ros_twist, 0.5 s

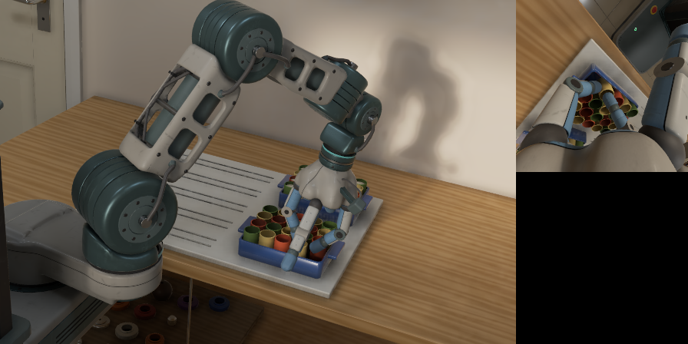R 378 -341 75, -4 16 -99, 1 99 16, 10, tips 0 -14 158, 123 0 139, 0 15 157, -123 0 139. Base. Camera -736 -620 764, 85 29 -44, 37 -93 9

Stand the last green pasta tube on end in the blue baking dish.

twist: {linear: {x: 0.027, y: 0.134, z: 0.044}, angular: {x: -0.26, y: -0.04, z: 0.34}}
gripper: {position: 0.031}
thumb: {thumb_x: 0.000, thumb_y: -0.022, thumb_z: 0.000}
index: {index_x: 0.000, index_y: 0.000, index_z: 0.000}
middle: {middle_x: 0.000, middle_y: 0.020, middle_z: -0.001}
ring: {ring_x: 0.000, ring_y: 0.000, ring_z: 0.000}
cmd_vel: {linear: {x: 0.000, y: 0.000}, angular: {z: 0.000}}
